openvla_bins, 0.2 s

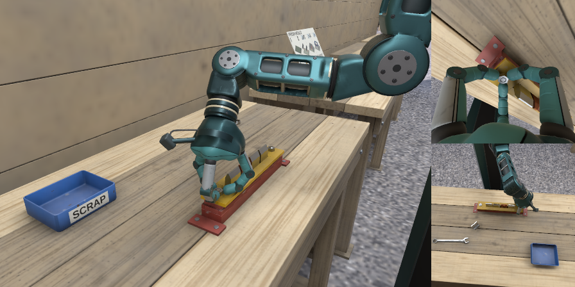R 5 101 628, 0 92 40, 34 -37 86, 17, tips 0 -17 136, 15 8 136, -15 9 136. Base. Camera 389, 1 -92 -40

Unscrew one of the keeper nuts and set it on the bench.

128 128 128 128 203 159 27 128 130 128 126 127 128 130 127 128 128 128 128
